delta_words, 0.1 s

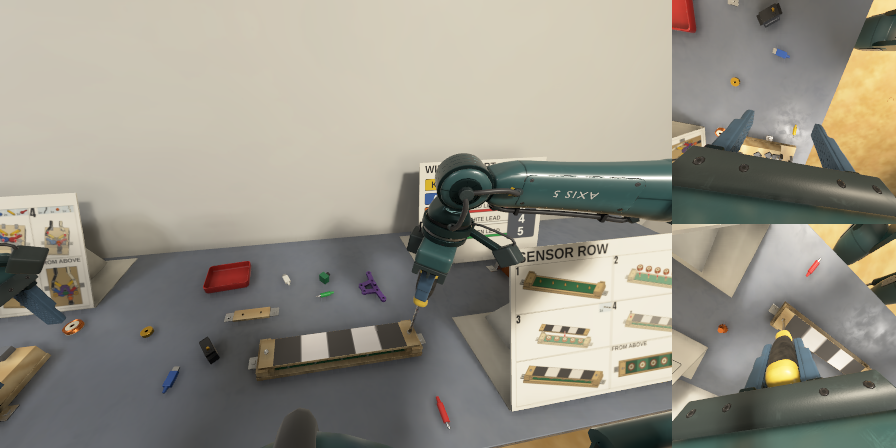R 164 329 276, -1 100 0, -54 -1 -84, 29. L -423 307 155, 0 100 0, 14 0 -99, 80. Base. Head -8 34. Camera 519, 0 56 83, 100 0 0

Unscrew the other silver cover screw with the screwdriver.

R up 2 away 2 tipaway 1 cw 6 close 29 L away 1 E500500
